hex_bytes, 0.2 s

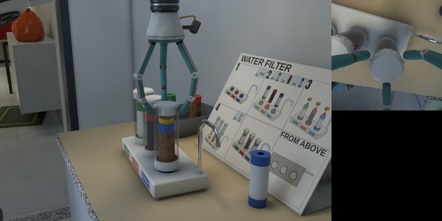R -2 220 754, 0 100 0, 9 0 -100, 63, tips 0 -38 200, 33 19 199, -33 19 199. Base. Camera 409, 0 29 96, 100 1 0

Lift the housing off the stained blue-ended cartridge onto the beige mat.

7F68097F88037FC779B4180083C7FF79C7BD7FF8347E5800800800800
